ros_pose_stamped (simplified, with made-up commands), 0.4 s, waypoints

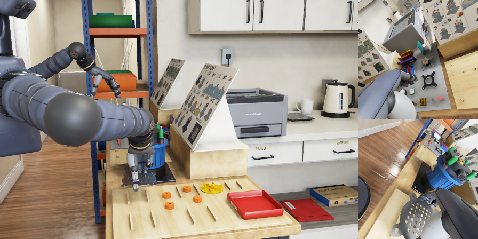R 348 -248 65, -1 0 -100, 43 90 -1, 89, tips 15 -1 124, 22 103 124, 3 103 126, -13 101 122, -22 39 58. L 472 305 240, 0 0 -100, -100 0 0, 96, tips 15 12 123, 21 -106 124, 4 -106 125, -13 -107 122, -28 -104 102. Base. Camera -62 -1149 446, 52 83 -20, 85 -53 -1
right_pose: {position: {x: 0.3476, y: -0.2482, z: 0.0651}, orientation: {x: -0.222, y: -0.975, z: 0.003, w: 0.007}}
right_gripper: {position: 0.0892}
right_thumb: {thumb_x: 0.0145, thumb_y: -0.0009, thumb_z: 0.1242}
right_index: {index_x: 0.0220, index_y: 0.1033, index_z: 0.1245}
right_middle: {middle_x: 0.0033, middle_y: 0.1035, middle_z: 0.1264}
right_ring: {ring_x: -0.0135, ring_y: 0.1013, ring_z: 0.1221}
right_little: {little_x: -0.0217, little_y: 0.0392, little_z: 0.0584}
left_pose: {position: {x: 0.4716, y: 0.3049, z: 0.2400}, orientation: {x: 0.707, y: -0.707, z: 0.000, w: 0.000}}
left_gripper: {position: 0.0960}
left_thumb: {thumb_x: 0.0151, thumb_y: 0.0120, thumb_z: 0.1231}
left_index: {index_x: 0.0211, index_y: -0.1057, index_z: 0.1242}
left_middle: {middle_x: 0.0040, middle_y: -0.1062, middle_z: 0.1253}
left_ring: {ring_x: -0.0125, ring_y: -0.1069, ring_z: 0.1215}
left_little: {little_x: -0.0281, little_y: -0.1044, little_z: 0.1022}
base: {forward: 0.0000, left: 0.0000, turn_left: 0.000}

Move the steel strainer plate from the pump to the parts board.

right_pose: {position: {x: 0.3460, y: -0.2483, z: 0.0326}, orientation: {x: -0.188, y: -0.982, z: 0.003, w: 0.007}}
right_gripper: {position: 0.0744}
right_thumb: {thumb_x: 0.0137, thumb_y: 0.0206, thumb_z: 0.1242}
right_index: {index_x: 0.0216, index_y: 0.0987, index_z: 0.1257}
right_middle: {middle_x: 0.0037, middle_y: 0.0934, middle_z: 0.1273}
right_ring: {ring_x: -0.0131, ring_y: 0.0970, ring_z: 0.1228}
right_little: {little_x: -0.0217, little_y: 0.0392, little_z: 0.0585}
left_pose: {position: {x: 0.4714, y: 0.3052, z: 0.2400}, orientation: {x: 0.707, y: -0.707, z: 0.000, w: 0.000}}
base: {forward: 0.0000, left: 0.0002, turn_left: 0.000}
